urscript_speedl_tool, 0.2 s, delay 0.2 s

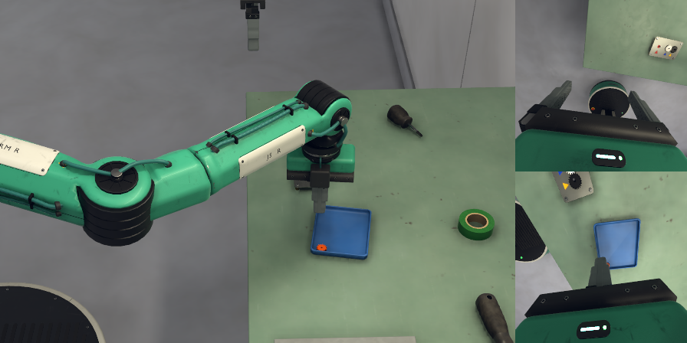R 96 1014 1097, 1 100 0, 100 -1 -9, 0. L -20 883 1470, 0 100 0, 2 0 -100, 110. Camera 1935, -1 65 76, 100 1 0

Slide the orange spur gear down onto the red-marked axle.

speedl(in_tool([-0.020, 0.006, 0.053, 0.00, 0.01, 0.06]), a=5) # right
rq_move(255) # right
speedl(in_tool([0.000, 0.001, 0.000, 0.00, 0.00, 0.00]), a=5) # left
rq_move(0) # left
